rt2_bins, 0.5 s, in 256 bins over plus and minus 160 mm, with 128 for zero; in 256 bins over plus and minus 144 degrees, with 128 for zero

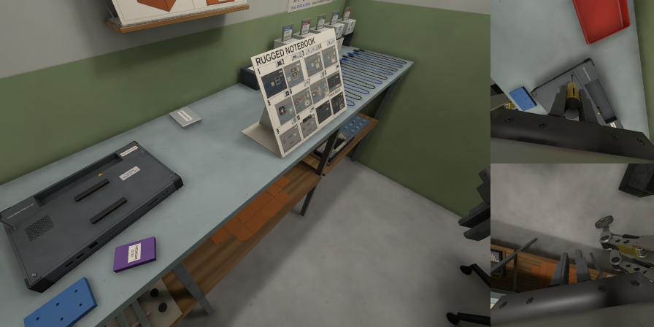R 270 -400 977, 0 0 -100, -95 31 -1, 13. L 336 501 1017, 0 0 -100, 99 10 0, 21. Base. Camera 120 -2 1307, 69 -2 -72, -3 -100 0

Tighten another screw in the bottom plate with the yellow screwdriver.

0 128 128 128 128 128 128 224 131 127 127 128 128 76 255 128 128 128
